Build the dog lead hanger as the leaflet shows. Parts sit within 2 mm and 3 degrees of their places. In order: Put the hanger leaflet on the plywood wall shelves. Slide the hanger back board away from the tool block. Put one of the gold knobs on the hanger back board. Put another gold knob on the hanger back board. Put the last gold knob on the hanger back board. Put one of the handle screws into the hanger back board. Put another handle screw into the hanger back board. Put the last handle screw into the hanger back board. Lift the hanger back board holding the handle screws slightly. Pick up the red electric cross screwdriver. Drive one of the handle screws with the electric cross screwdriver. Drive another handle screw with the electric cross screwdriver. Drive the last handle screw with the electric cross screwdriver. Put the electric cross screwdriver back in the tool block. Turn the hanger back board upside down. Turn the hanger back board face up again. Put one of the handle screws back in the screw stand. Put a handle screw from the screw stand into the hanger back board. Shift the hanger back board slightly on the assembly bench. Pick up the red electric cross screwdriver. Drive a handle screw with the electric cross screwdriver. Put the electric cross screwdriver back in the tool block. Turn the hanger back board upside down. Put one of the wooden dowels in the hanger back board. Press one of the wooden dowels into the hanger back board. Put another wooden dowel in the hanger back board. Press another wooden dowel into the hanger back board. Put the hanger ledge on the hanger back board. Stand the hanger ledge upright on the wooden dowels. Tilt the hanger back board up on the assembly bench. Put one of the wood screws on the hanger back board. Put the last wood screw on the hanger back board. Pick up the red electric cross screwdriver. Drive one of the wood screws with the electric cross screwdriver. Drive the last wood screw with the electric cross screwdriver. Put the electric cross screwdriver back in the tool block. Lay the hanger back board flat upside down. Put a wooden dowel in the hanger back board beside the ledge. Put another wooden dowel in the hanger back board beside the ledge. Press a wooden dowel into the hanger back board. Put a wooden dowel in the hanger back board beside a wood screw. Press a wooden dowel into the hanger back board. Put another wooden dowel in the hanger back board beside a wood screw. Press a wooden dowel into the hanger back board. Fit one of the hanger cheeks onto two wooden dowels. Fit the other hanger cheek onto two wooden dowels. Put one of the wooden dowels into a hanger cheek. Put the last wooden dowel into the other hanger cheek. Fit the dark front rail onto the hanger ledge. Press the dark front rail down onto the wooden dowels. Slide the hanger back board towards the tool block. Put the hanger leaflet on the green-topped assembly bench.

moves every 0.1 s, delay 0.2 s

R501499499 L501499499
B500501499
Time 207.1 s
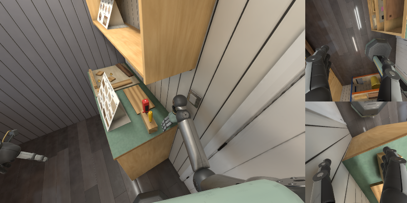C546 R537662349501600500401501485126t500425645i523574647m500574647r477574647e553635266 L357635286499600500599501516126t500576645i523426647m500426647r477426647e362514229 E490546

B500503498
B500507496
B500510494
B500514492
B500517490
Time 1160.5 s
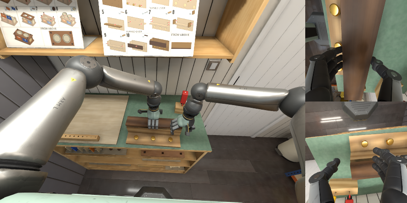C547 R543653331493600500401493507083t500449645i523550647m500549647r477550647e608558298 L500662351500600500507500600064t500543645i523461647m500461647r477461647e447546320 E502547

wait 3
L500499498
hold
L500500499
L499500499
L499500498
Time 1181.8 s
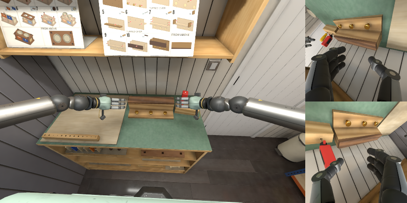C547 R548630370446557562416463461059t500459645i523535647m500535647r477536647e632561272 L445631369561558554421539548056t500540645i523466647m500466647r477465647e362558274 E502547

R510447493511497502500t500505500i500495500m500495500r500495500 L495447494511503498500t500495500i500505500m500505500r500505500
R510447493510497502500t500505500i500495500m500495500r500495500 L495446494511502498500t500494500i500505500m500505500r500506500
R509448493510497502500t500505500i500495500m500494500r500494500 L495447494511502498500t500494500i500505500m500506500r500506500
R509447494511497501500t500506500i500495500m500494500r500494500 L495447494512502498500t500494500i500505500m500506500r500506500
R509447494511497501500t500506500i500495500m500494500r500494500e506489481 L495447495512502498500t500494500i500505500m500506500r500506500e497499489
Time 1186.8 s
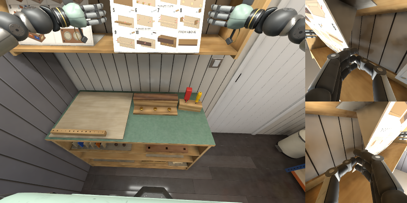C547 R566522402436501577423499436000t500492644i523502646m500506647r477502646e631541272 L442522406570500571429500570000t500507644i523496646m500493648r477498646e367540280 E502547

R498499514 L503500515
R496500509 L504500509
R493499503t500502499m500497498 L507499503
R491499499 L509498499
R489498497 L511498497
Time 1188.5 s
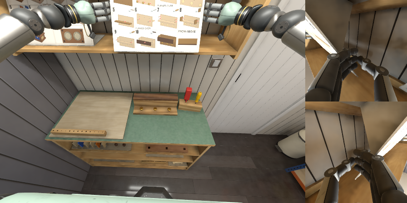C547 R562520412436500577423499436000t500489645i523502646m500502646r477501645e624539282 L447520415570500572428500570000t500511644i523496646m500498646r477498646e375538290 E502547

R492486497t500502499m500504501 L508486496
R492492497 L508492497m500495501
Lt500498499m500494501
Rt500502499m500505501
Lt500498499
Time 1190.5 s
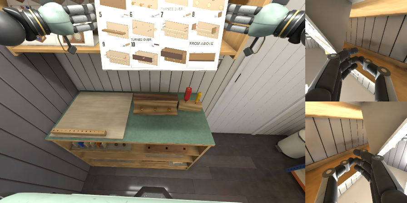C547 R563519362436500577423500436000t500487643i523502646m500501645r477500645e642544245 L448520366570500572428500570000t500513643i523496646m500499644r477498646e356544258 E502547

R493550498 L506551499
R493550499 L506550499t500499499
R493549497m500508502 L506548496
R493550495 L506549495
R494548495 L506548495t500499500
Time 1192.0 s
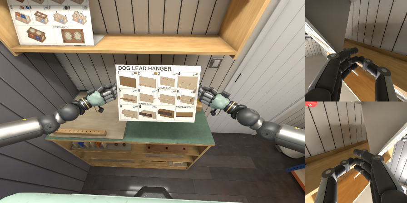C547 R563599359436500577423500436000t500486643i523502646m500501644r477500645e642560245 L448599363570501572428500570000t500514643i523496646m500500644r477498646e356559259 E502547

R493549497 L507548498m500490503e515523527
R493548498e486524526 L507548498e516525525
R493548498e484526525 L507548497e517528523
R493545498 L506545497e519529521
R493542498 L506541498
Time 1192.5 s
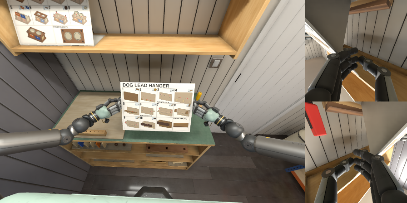C547 R563623359436500577423500436000t500486643i523502646m500501644r477500645e638570256 L448623363570501571429500570000t500514643i523496646m500500644r477498646e362570270 E502547

R493537498 L507537498
R493533498 L507534498
R493527498 L507527498500500499500
R492521499 L507520498
R492512499 L507511498
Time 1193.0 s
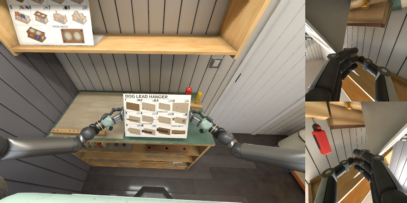C547 R563646358436500577423500436000t500486643i523502646m500501644r477500645e630584263 L448646362570501571429499570000t500514643i523496646m500500644r477498646e370583276 E502547

Rm500509503
hold
L507498498
R493499499
R493504499 L507504499
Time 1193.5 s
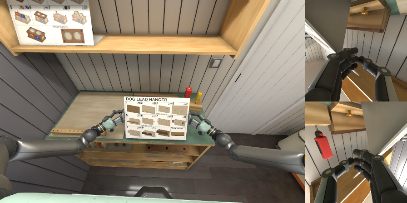C547 R563651358436500577423500436000t500486643i523502646m500500644r477500645e627589264 L448651362570501571429500570000t500514643i523496646m500500644r477498646e373588277 E502547

R493510499 L507511499
R493512500 L507512498
R493510499 L507509498
R493507499 L507507498
R493506499 L507506498
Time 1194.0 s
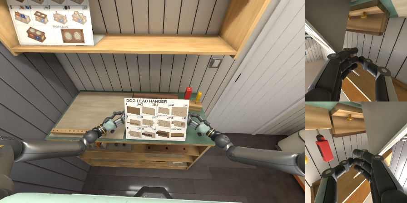C547 R563655358436501577423500436000t500486643i523502646m500501644r477500645e625592264 L448655362570501571429500570000t500514643i523496646m500500644r477498646e375591278 E502547

R492506499 L507507499
R492508499t500501500e492507506 L507508499
R493508499 L507508498
hold
R493501498500500500500 Lm500491503
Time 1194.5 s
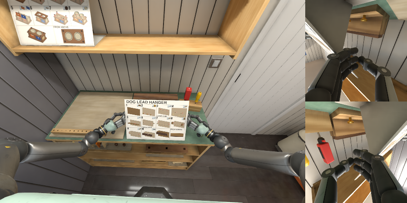C547 R563659359436500577423500436000t500486643i523502646m500501644r477498644e623595266 L448659363570500571429500570000t500514643i523496646m500499644r477501645e378594278 E502547

R493500498
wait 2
R500500499t500502499m500508502 L500500499
R506500500 L493499500e501499503
R512499500t500508497i500497499m500503501r500499500 L487498500t500492497i500503499m500497501r500501500
R516497498t500523488i500489494m500489495r500490495 L484497500t500477487i500511494m500510494r500510494
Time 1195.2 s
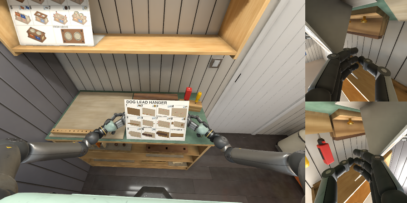C547 R563659359436500577423500436000t500486643i523502646m500501644r477498644e622596266 L448659363570500571429500570000t500514643i523496646m500499644r477501644e378595278 E502547

R516496495t500534477i500482490m500480490r500482490 L485496497t500466476i500518490m500520489r500518490
R513495493t500489504i500505502m500504502r500506502 L487495494t500512504i500497502m500497502r500494502
R509496489t500487506m500501502 L490496489t500514507
R504498484t500486507 L494498484
R502499474m500498500r500506503 L497499475m500501500r500494503
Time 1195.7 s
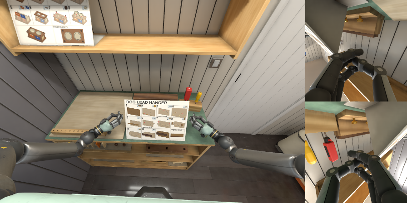C547 R570658357436500577423500436000t500500637i523491640m500509647r477490640e625594263 L441658362570500571429500570000t500499636i523507640m500491647r477510640e376593276 E502547

R502499465 L496499466m500502500
R502498458t500500501m500498500e510493486 L496499458t500500501
R501498456m500498500 L495499456m500502499
R502499457t500502501m500498500 L495499456t500498500m500502499
R502500460t500503500m500498499 L496499460t500497500
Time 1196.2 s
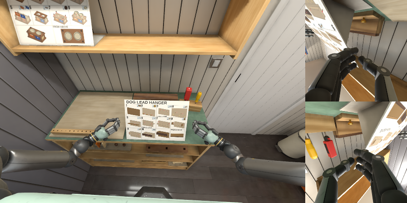C547 R571658345436500577423500437004t500487644i523504646m500508648r477504647e630590256 L438658350570501571429500570005t500515644i523496646m500492647r477496647e370590270 E502547

R501499468t500503500 L497499469t500497500m500502500
R500499479t500504500 L498500479t500497500
R501500490t500504500 L498500489t500497500
R500500496t500505500m500498499 Lt500497500
Rt500514493i500493497m500491496r500492496 Lt500496501m500502500
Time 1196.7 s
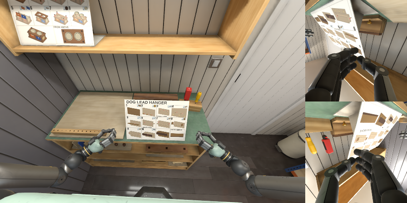C547 R572658325436500577423500436000t500489645i523504646m500506647r477504647e634588249 L436658330570501571429500570000t500512644i523496646m500494647r477496647e365588263 E502547

Rt500520488i500489495m500486494r500489494 Lt500496500
Rt500515491i500493496m500489495r500492496 L500499498m500501499r500499500
R503499495t500499498i500510502m500502499r500510502 L497499495t500509502i500488502m500490501r500488502
R506499492t500470504i500532507m500521502r500532507 L494499492t500530502i500472503m500472502r500473503
R507499490t500454503i500553504m500544500r500554504 L492500491t500543500i500459501m500458500r500460501
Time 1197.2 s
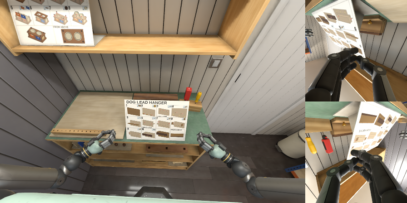C547 R572658324436500577423500436000t500496643i523496642m500507648r477496642e634588249 L436658329570500571429500570000t500509645i523496646m500494648r477496647e365588262 E502547

R508499490t500453501 L492500491t500538498m500467499
R508499490t500468499i500530498m500529498r500529498e503499491 L492499491t500525497i500474497m500476497r500474497
R507500490r500513498 L492499491e496499491
R507500490t500493499m500505499r500506499 L492499490e496499489
R507499491m500501499 L492499490e497499491
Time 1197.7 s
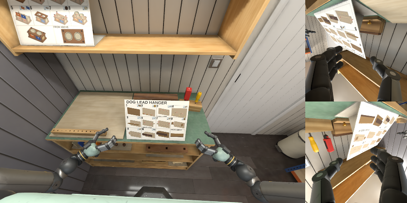C547 R575658320436500577423500436072t500456646i523544648m500546649r477544648e635587245 L432658325570500571429500570073t500546647i523458649m500456649r477458649e364587260 E502547

R507499490 L492500491
R507499490 L492500491
R508500490e502499491 L492499491
R507500491e502499490 L492499491
R504500494
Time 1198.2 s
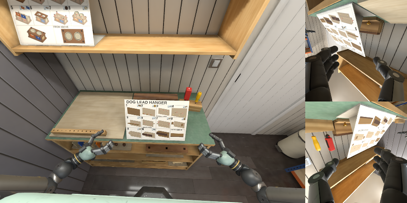C547 R580658315436500577423500436090t500445645i523552647m500553647r477553647e636586243 L427658320570501571429500570089t500554645i523447647m500447647r477447647e362586255 E502547

R501499498
L500500499
hold
hold
R500499498
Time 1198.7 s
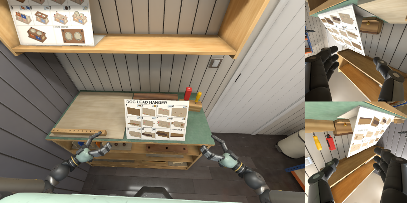C547 R581658313436500577423500436090t500445645i523552647m500553647r477553647e636586240 L425657318570500571429500570089t500554645i523447647m500447647r477447647e362586254 E502547

L500499499
hold
hold
hold
hold
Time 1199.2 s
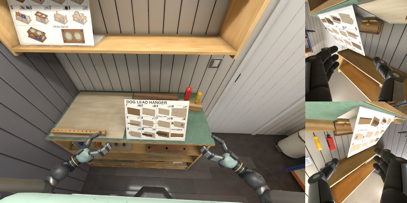C547 R581658313436500577423500436090t500445645i523552647m500553647r477553647e637586240 L425658318570500571429500570089t500554645i523447647m500447647r477447647e362586254 E502547

hold
hold
hold
hold
hold
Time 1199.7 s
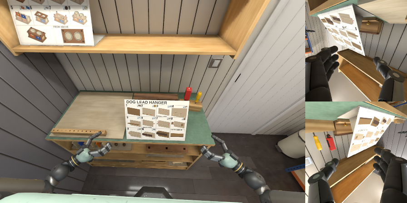C547 R582658312436500577423500436090t500445645i523552647m500553647r477553647e637586240 L425658318570500571429500570089t500554645i523447647m500447647r477447647e362586254 E502547

hold
hold
hold
hold
hold
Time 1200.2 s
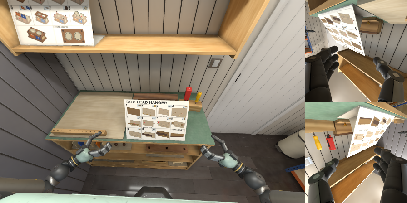C547 R581658313436500577423500436090t500445645i523552647m500553647r477553647e637586240 L425657318570500571429500570089t500554645i523447647m500447647r477447647e362586254 E502547

done
